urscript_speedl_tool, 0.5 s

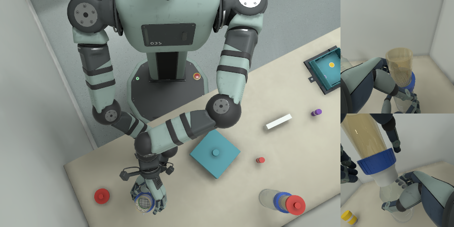R -77 1046 -90, 11 36 -93, -99 0 -12, 63, tips 13 2 104, 18 77 106, 4 78 105, -10 77 102. L -74 952 -90, -44 75 -50, -76 0 65, 76, tips 13 5 105, 18 -84 105, 3 -84 105, -11 -84 102. Base. Camera 1906, 1 98 21, 100 -1 0

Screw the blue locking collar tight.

speedl(in_tool([0.002, 0.002, 0.000, 0.00, 0.00, 0.00]), a=5) # right
rq_move(104) # right
set_thumb([0.000, 0.000, 0.000]) # right
set_index([0.000, 0.000, 0.000]) # right
set_middle([0.000, 0.000, 0.000]) # right
set_ring([0.000, 0.000, 0.000]) # right
speedl(in_tool([-0.001, 0.000, 0.003, 0.00, 0.00, 0.00]), a=5) # left
rq_move(14) # left
set_thumb([0.000, 0.000, 0.000]) # left
set_index([0.000, 0.000, 0.000]) # left
set_middle([0.000, 0.000, 0.000]) # left
set_ring([0.000, 0.000, 0.000]) # left
set_base([0.000, 0.000, 0.000])
